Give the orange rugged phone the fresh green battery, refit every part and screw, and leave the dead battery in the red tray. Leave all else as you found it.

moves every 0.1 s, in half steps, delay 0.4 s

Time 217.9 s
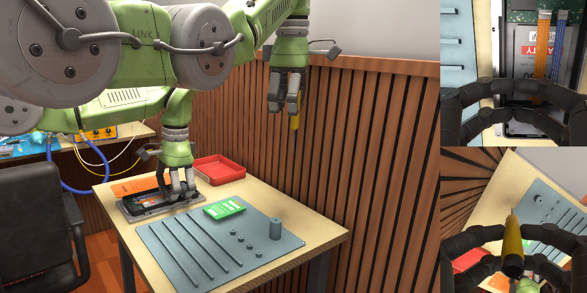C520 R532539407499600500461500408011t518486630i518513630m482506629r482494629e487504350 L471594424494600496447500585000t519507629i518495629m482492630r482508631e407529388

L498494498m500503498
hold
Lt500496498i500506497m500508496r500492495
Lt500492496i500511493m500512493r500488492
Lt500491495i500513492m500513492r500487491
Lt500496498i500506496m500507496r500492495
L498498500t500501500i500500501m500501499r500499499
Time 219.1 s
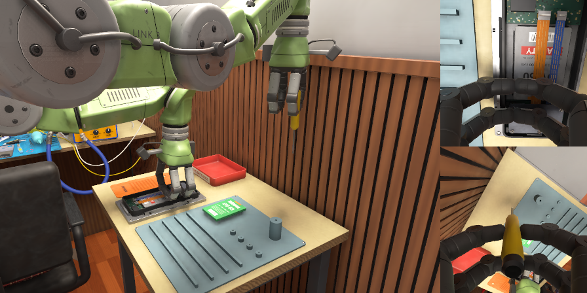C520 R532539407499600500461500408011t518486630i518513630m482506629r482494629e487504350 L471594424494600496447500585000t519507629i518495629m482495629r482506629e407529388

Li500495501m500495501r500505501
L500490500r500503501
L504472500m500498501
L516470508
L535484521t499499500i500501500m500501500
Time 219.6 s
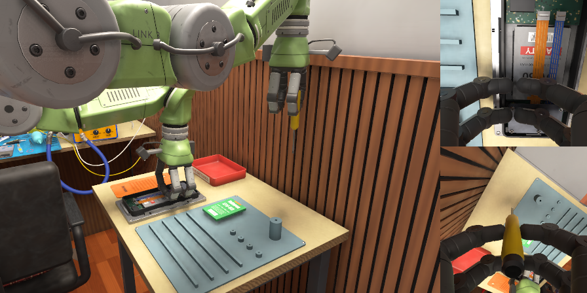C520 R532539407500600500461500408011t518486630i518513630m482506629r482494629e487504350 L471594424494600496447500585004t519511630i518491630m482491630r482509630e407529388

L539498525m500501500
L524510515
L506512504
hold
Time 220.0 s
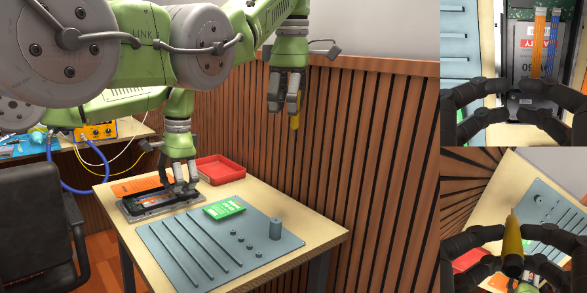C520 R532539407500600500461500408011t518486630i518513630m482506629r482494629e487504350 L474589425494600497447500585008t519512631i518488631m482488631r482511630e409527389

L498498498
hold
hold
hold
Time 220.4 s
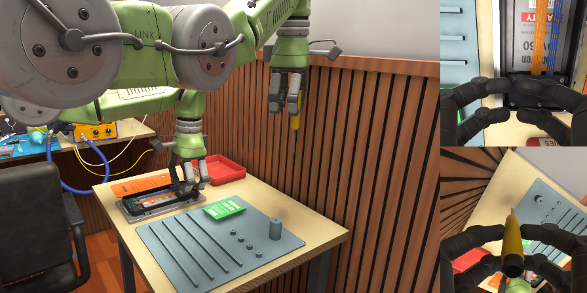C520 R532539407499600500461500408011t518486630i518513630m482506629r482494629e487504350 L478591428494600496447500585006t518511631i518489631m482489631r482511630e414526392

L500508498
L498514496
L498514496
L498510498
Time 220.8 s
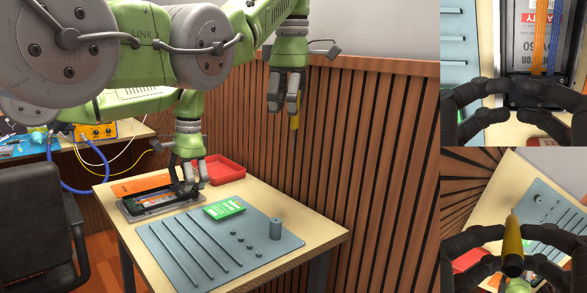C520 R532539407500600500461500408011t518486630i518513630m482506629r482494629e487504350 L478591428494600496447500585005t518511631i518489631m482489631r482511630e414526392

hold
hold
hold
Lt500495500i500505500m500505500r500495500
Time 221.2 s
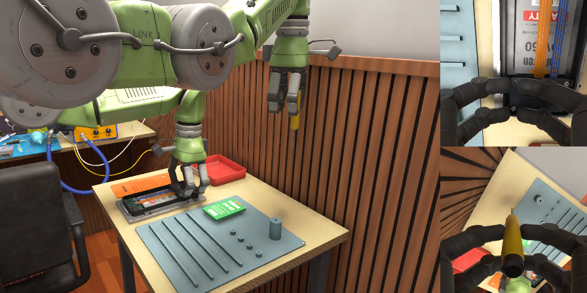C520 R532539407500600500461500408011t518486630i518513630m482506629r482494629e487504350 L478594428494600497447500585005t518511631i518489631m482489631r482511630e414527392

hold
Lt500495500i500505500m500505500r500495500
Lt500501500i500501500m500501500r500499500
Lt500499498i500504497m500504497r500496497
Li500503498m500503498r500497498
Lt500495497i500507495m500508495r500492495
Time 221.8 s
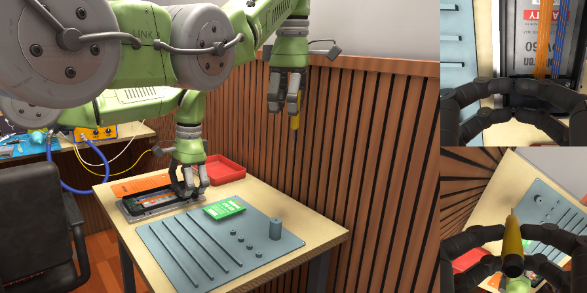C520 R532539407499600500461500408011t518486630i518513630m482506629r482494629e487504350 L478594428494600496447500585000t518507631i518492631m482492630r482508631e414527392

Lt500499499i500502499m500503498r500497498
hold
L498496498
L498492498
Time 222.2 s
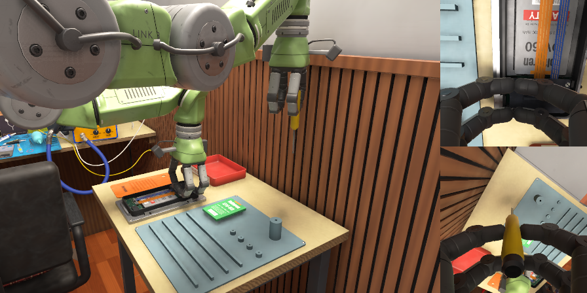C520 R532539407500600500461500408011t518486630i518513630m482506629r482494629e487504350 L478594428494600496447500585000t518507630i518494630m482492630r482508631e414527392

L498490498
hold
L500496500
hold
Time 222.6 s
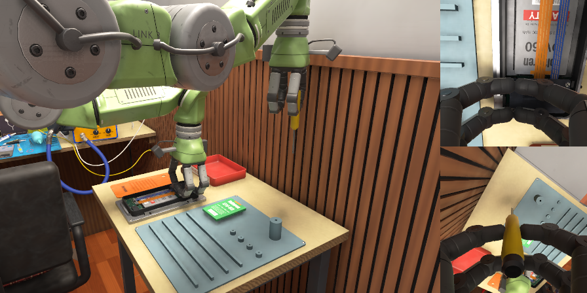C520 R532539407500600500461500408011t518486630i518513630m482506629r482494629e487504350 L478594428494600496447500585000t518507630i518494630m482492630r482508631e414527392

hold
hold
L506488486
L517480468
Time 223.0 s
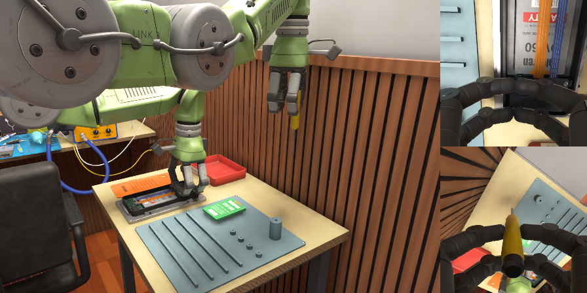C520 R532539407500600500461500408011t518486630i518513630m482506629r482494629e487504350 L478593428494600496447500585000t518507630i518494630m482492630r482508631e414527392

L534486441
L546496415
L554502403
L556502403
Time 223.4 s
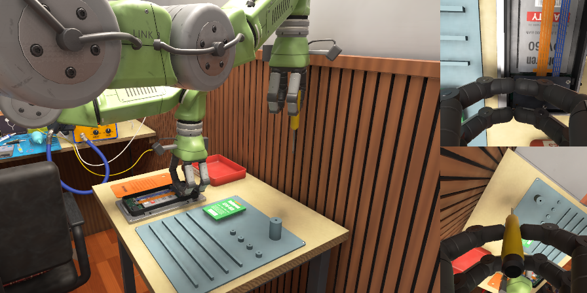C520 R532539407500600500461500408011t518486630i518513630m482506629r482494629e487504350 L480592426494600496447500585000t518507630i518494630m482492630r482508631e415527392

L556502403
L552502405
L544502419
L536502435
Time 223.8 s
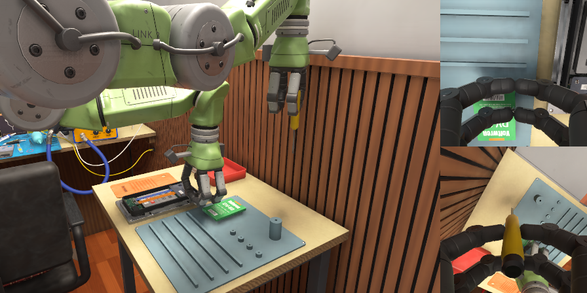C520 R532539407500600500461500408011t518486630i518513630m482506629r482494629e487504350 L490591409494600497447499585000t518507630i518494630m482492630r482508631e419526387

L529502449
L521504459
L513510474
L504514490
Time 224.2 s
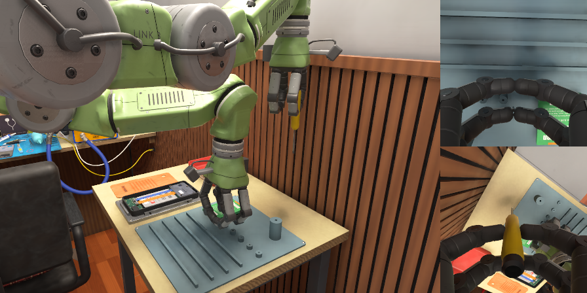C520 R532539407500600500461500408011t518486630i518513630m482506629r482494629e487504350 L501592391494600497447499585000t518507630i518494630m482492630r482508631e427525381

hold
L498502500
hold
hold
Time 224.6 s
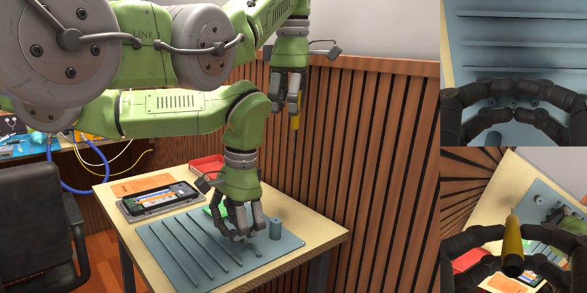C520 R532539407499600500461500408011t518486630i518513630m482506629r482494629e487504350 L505594383494600497447499585000t518507630i518494630m482492630r482508631e432524378

hold
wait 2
L496500500
L496502500
hold
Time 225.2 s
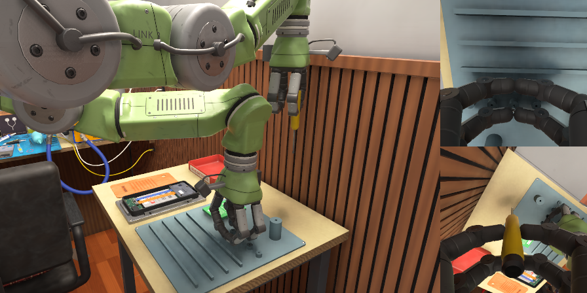C520 R532539407499600500461500408011t518486630i518513630m482506629r482494629e487504350 L505595383494600496447500585000t518507630i518494630m482492630r482508631e432525378

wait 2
L498500500
hold
L500500500
L500502500
hold
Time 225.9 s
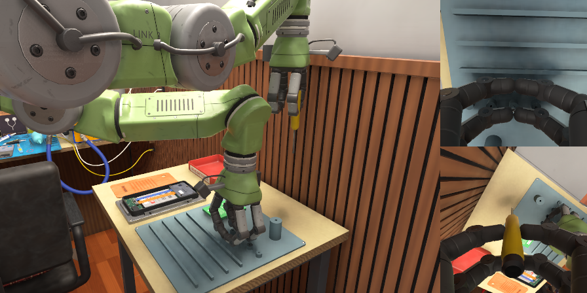C520 R532539407499600500461500408011t518486630i518513630m482506629r482494629e487504350 L505595383494600496447500585000t518507630i518494630m482492630r482508631e432525378

hold
hold
hold
hold
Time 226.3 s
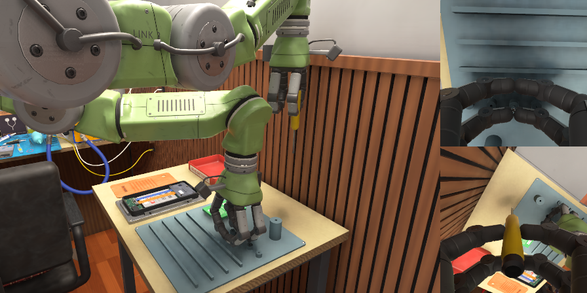C520 R532539407499600500461500408011t518486630i518513630m482506629r482494629e487504350 L505596383494600497447500585000t518507630i518494630m482492630r482508631e432525378

hold
L496498500
hold
hold
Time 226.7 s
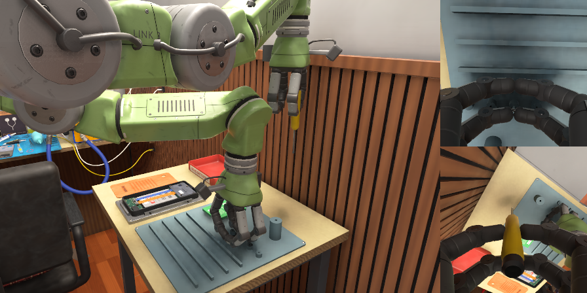C520 R532539407499600500461500408011t518486630i518513630m482506629r482494629e487504350 L505596383494600496447500585000t518507630i518494630m482492630r482508631e432525378

hold
L496498498
hold
hold
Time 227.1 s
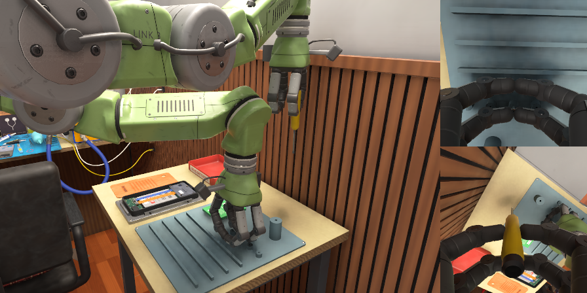C520 R532539407499600500461500408011t518486630i518513630m482506629r482494629e487504350 L505596383494600496447500585000t518507630i518494630m482492630r482508631e432525378

hold
hold
hold
hold
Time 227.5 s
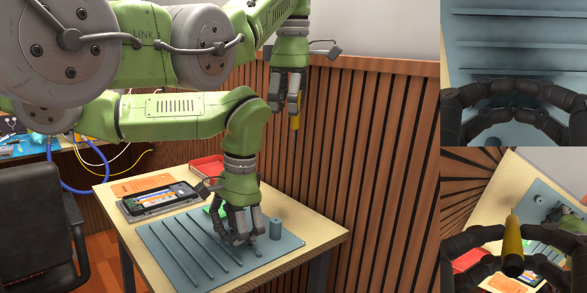C520 R532539407499600500461500408011t518486630i518513630m482506629r482494629e487504350 L505596383494600496447500585000t518507630i518494630m482492630r482508631e432525378

L498500500
L498502500
hold
hold
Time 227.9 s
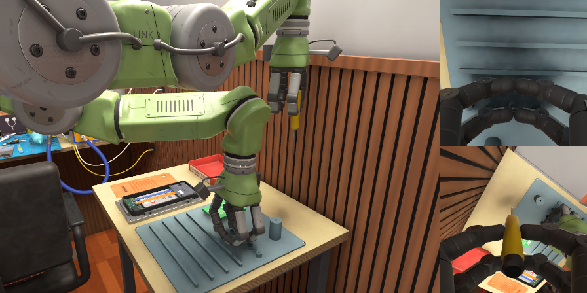C520 R532539407499600500461500408011t518486630i518513630m482506629r482494629e487504350 L505596383494600496447500585000t518507630i518494630m482492630r482508631e432525378

hold
hold
hold
L498500500
